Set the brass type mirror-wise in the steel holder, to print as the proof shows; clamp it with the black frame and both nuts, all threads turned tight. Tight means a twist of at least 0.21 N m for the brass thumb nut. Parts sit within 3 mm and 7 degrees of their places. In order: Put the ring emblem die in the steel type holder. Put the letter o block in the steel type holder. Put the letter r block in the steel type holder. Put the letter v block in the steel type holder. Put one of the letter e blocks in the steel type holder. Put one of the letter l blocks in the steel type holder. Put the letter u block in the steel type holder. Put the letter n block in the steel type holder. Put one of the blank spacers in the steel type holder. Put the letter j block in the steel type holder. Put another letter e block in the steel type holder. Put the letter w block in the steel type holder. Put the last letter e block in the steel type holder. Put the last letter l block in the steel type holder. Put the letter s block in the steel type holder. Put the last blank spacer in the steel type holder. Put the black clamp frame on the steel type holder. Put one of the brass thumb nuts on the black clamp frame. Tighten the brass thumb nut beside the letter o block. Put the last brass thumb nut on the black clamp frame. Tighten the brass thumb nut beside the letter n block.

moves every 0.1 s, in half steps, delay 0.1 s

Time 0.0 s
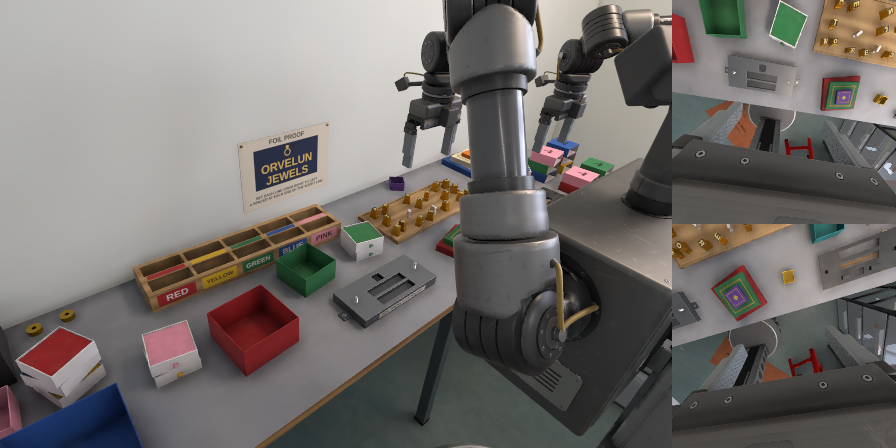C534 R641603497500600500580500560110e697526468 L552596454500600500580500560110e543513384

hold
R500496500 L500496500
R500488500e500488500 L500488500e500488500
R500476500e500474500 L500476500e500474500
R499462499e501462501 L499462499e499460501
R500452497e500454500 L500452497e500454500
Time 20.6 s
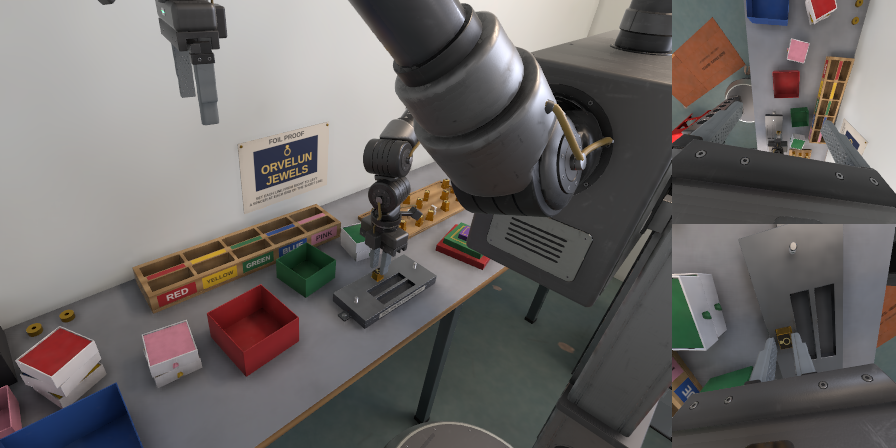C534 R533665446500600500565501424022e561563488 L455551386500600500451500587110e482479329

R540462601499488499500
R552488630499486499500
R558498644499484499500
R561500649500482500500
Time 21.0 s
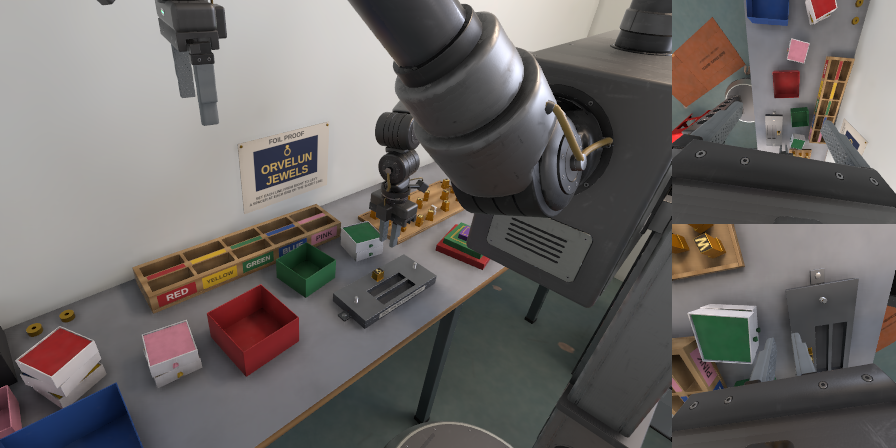C534 R542659470500600500572500430022e575554507 L455551387500600500451500587110e482479329

R561500649500482500500
R556508637500484500500e601500566
R551518625500486500500e588514550
R540532599501488499500
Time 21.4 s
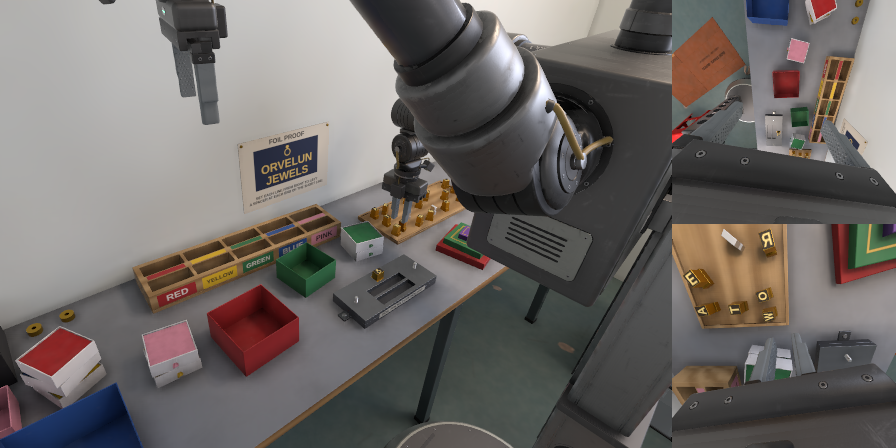C534 R553660497500600499579500439022e595553521 L455550387500600500451500587110e482479329

R525536563
R513530530e521528507
R503516508e511522503
Re504506501
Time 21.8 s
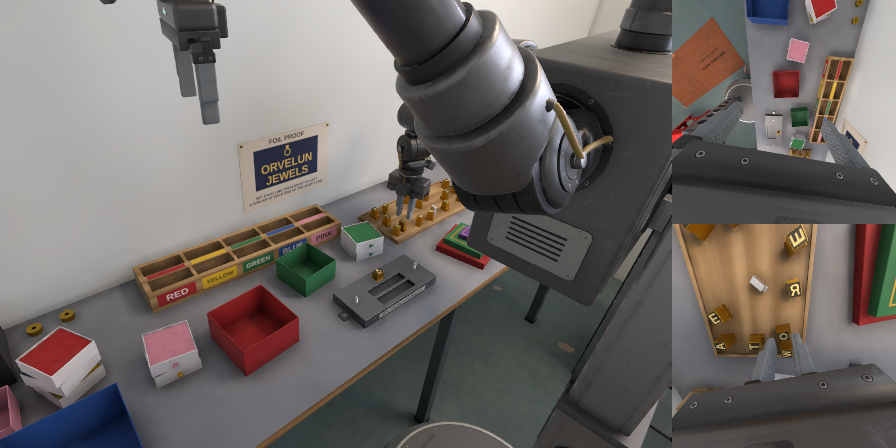C534 R556666505500600500581500441022e600557523 L455551387500600500451500587110e482479329

R500500500
hold
hold
hold
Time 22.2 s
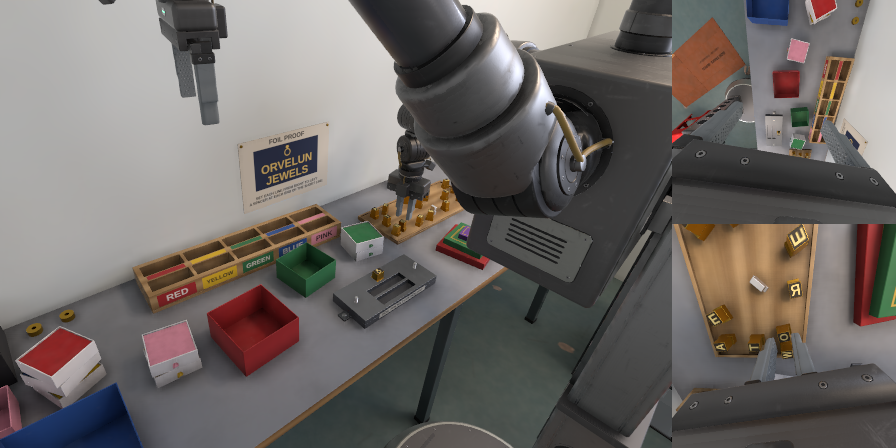C534 R556666505500600500581500441022e600557523 L455550387500600500451500587110e482479330

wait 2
R500512500
R501526501499502501500
R501536501
R499534501
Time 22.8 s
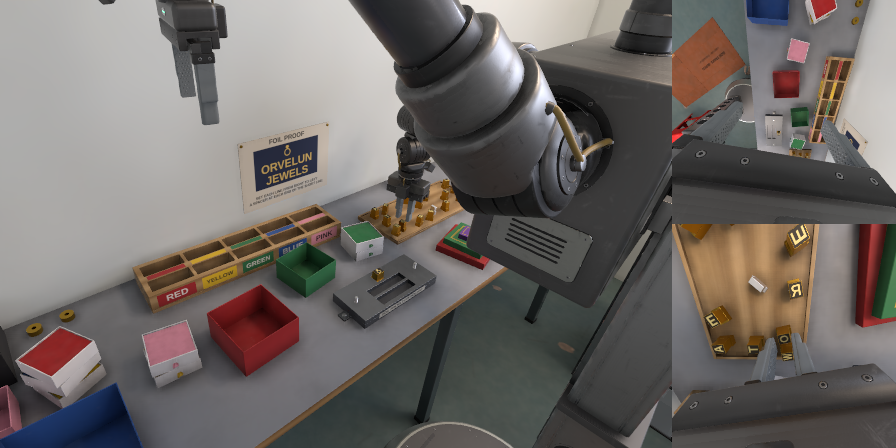C534 R556669505500600500580500441022e600560522 L455551387500600500451500587110e482479330

R500524500
R500510500501500501478
hold
hold
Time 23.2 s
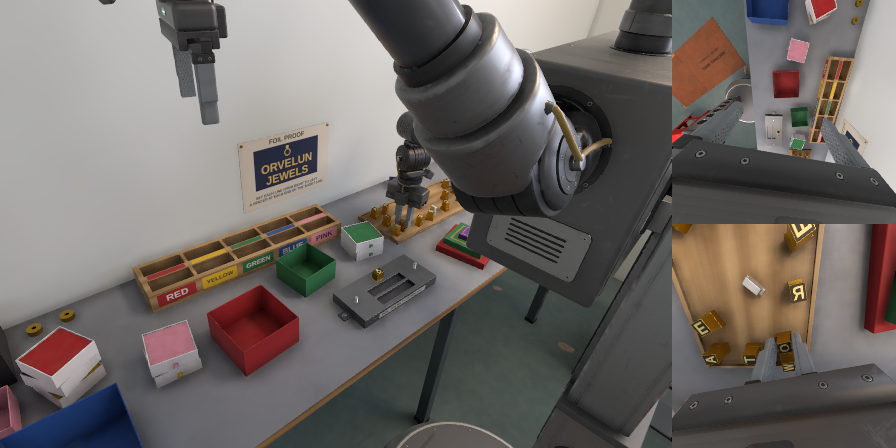C534 R556673505500600500580500440017e600562522 L455551387500600500451500587110e482479330

hold
R500496500
R500482500
R499464499
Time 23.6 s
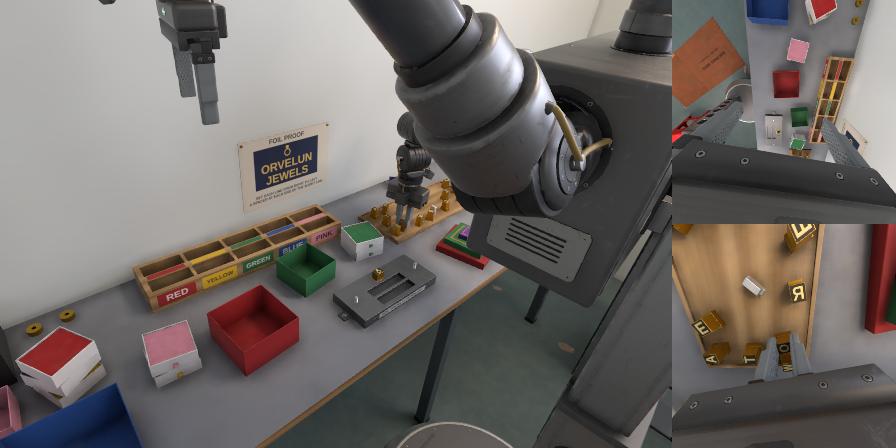C534 R556672506499600500580501440017e600561522 L455551387500600500451500587110e482479330

R498442490
R496432476500502500500
R490448442501506501500
R485474407503512503500
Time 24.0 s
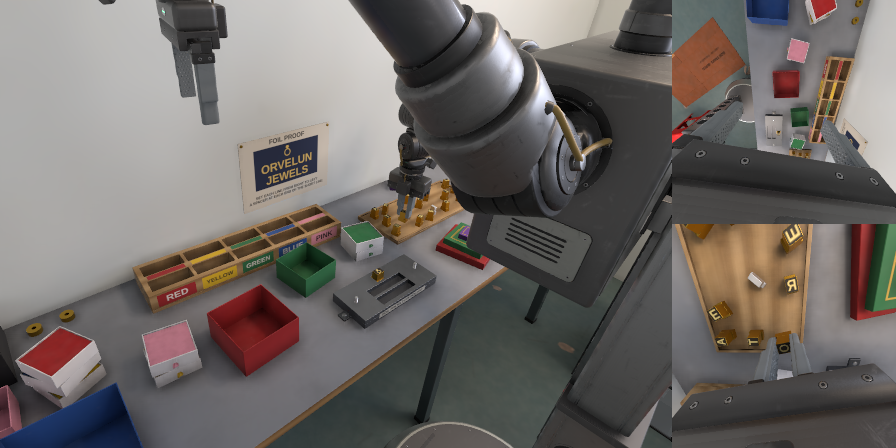C534 R555661501499600500579501439017e600554523 L455550387500600500451500587110e482479330

R479494373504514504500
R475498357504516504500
R473500347504516504500
R475500346504516504500e389526413
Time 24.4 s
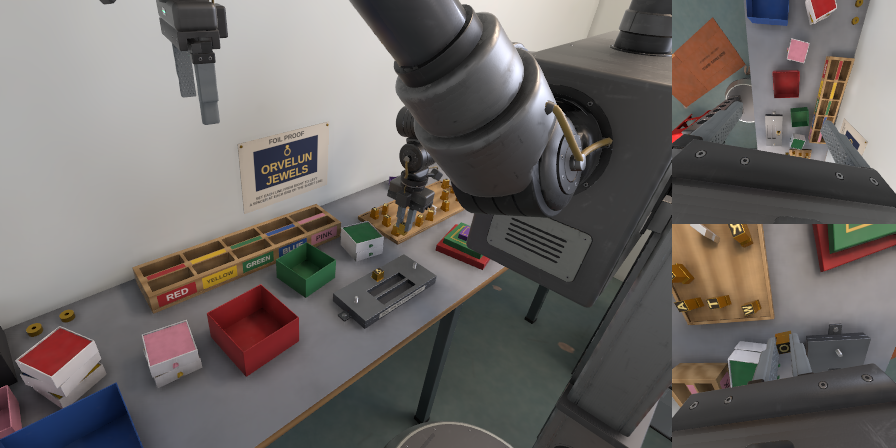C534 R551660475496600504573505432017e585558514 L455551387500600500451500587110e482479330

R476500353506516506500e390522403
R479502367504516504500e402520400
R485512401503512503500
R490524436501508501500
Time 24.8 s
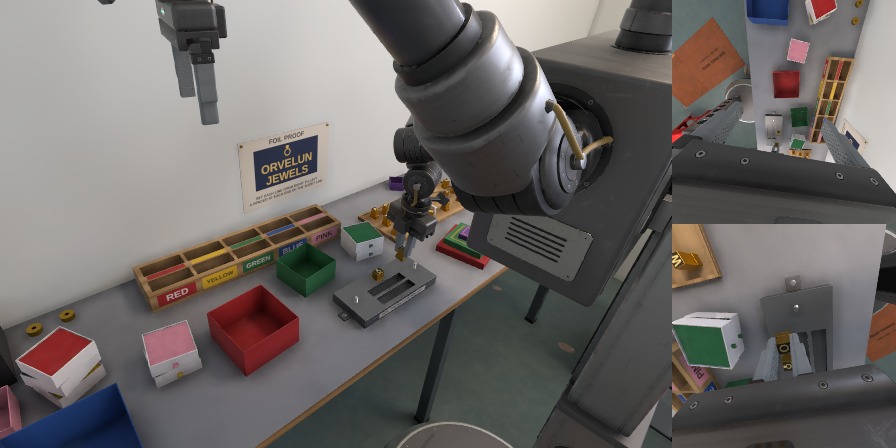C534 R547661450494600507566510425017e566563496 L455551386500600500451500587110e482479330

R497530472
R500530492
R503520500
hold
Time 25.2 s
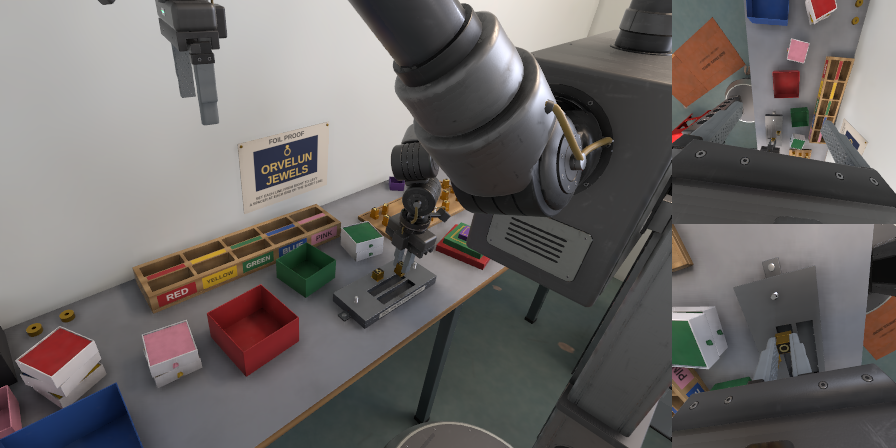C534 R547666446494600508564510424017e564568492 L455551387500600500451500587110e482479329

hold
hold
R500500500501500501500
hold
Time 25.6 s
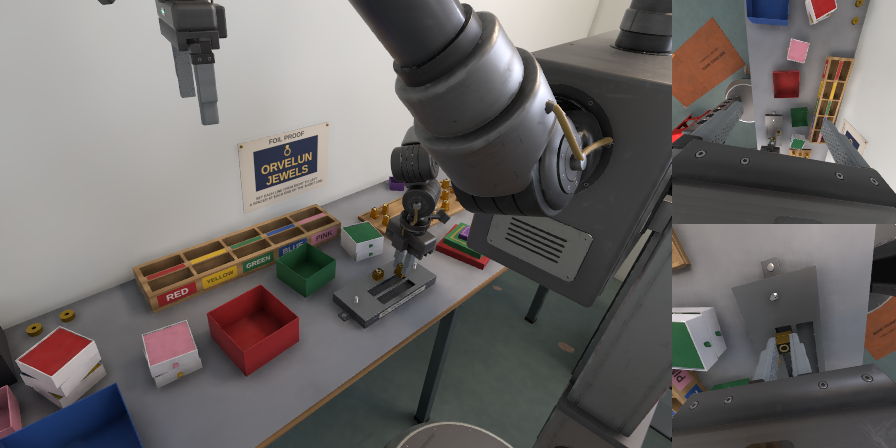C534 R547666446493599508564510424017e565568492 L455551386500600500451500587110e482479329

hold
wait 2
R500504500
R501510501
R501512501
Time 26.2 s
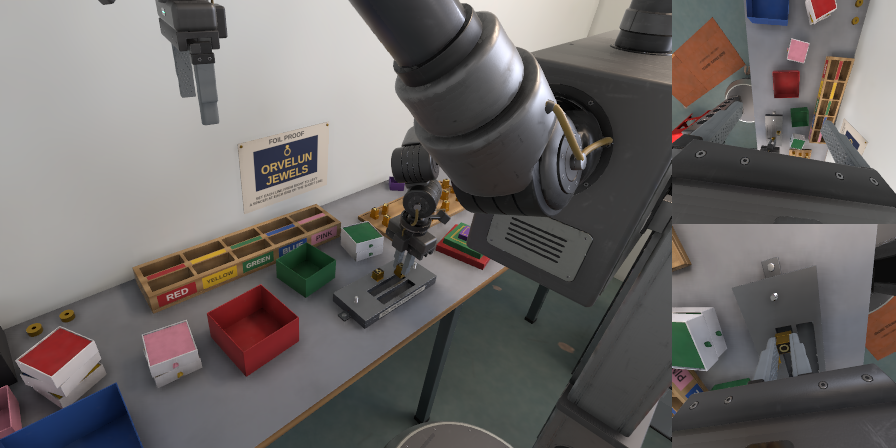C534 R547667446493599508564511424017e565569492 L455551387500600500451500587110e482479329

R503508500499498499500
R504510501494498494500
R503514506489500492500
R503514506487500490500
